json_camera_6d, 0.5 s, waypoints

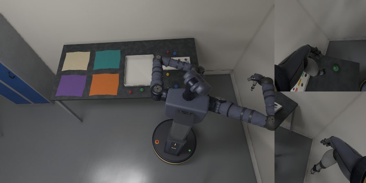R 926 -67 1518, 9 46 88, 27 -87 42, 96, tips 15 -12 123, 21 106 124, 4 106 125, -13 107 122, -28 104 102. L 579 -153 1763, 9 46 88, -74 63 -25, 44, tips 15 -17 124, 24 -77 126, 7 -76 125, -10 -40 67, -21 -39 59. Base. Camera 1734, -9 -46 -88
{"right": {"position": [0.926, -0.067, 1.518], "rotation": [-0.957, -0.203, 0.205, 0.273, -0.866, 0.419], "gripper": 0.096, "thumb": [0.015, -0.012, 0.123], "index": [0.021, 0.106, 0.124], "middle": [0.004, 0.106, 0.125], "ring": [-0.013, 0.107, 0.122], "little": [-0.028, 0.104, 0.102]}, "left": {"position": [0.579, -0.153, 1.763], "rotation": [0.668, 0.628, -0.399, -0.738, 0.627, -0.248], "gripper": 0.044, "thumb": [0.015, -0.017, 0.124], "index": [0.024, -0.077, 0.126], "middle": [0.007, -0.076, 0.125], "ring": [-0.010, -0.040, 0.067], "little": [-0.021, -0.039, 0.059]}, "base": [0.000, 0.000, 0.000]}

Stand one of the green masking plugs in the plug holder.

{"right": {"position": [0.926, -0.067, 1.518], "rotation": [-0.957, -0.203, 0.205, 0.274, -0.866, 0.419], "gripper": 0.096, "thumb": [0.015, -0.012, 0.123], "index": [0.021, 0.106, 0.124], "middle": [0.004, 0.106, 0.125], "ring": [-0.013, 0.107, 0.122], "little": [-0.028, 0.104, 0.102]}, "left": {"position": [0.588, -0.080, 1.892], "rotation": [0.556, 0.713, -0.426, -0.826, 0.531, -0.188], "gripper": 0.044, "thumb": [0.015, -0.017, 0.124], "index": [0.024, -0.076, 0.125], "middle": [0.007, -0.076, 0.125], "ring": [-0.010, -0.040, 0.066], "little": [-0.021, -0.039, 0.059]}, "base": [0.000, 0.000, 0.000]}
